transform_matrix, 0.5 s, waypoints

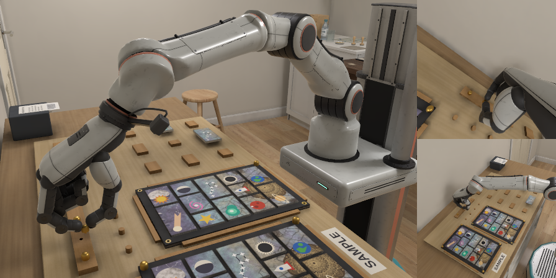R 859 236 45, 0 0 -100, 100 -4 0, 0, tips 25 53 155, 26 79 157, 9 63 91, -14 58 81, -31 59 73. Base. Camera 910 820 442, -41 -82 -39, -89 45 0
matrix: 0.037 0.999 -0.001 0.859 0.999 -0.036 0.002 0.236 0.002 -0.001 -1.000 0.045; gripper: 0.000; thumb: 0.025 0.053 0.155; index: 0.026 0.079 0.157; middle: 0.009 0.063 0.091; ring: -0.014 0.058 0.081; little: -0.031 0.059 0.073
base: 0.000 0.000 0.000

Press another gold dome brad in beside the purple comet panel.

matrix: 0.037 0.999 0.002 0.777 0.999 -0.037 0.002 0.274 0.002 0.002 -1.000 0.058; thumb: 0.026 0.063 0.150; index: 0.028 0.069 0.151; middle: 0.009 0.064 0.090; ring: -0.014 0.062 0.079; little: -0.030 0.059 0.073
